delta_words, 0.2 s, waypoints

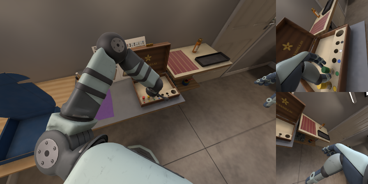R 418 266 183, 0 100 -1, 41 1 91, 81, tips 13 -10 103, 18 89 104, 3 90 105, -11 90 102. L 113 576 379, -1 100 0, -29 0 -96, 28, tips 12 -19 104, 20 -60 106, 5 -59 105, -9 -34 52. Base. Head 24 55. Camera 649, 0 82 57, 100 0 0

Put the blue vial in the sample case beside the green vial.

R right 0 L left 1 up 18 away 1 close 1t500500500i500500500m500500500r500500503
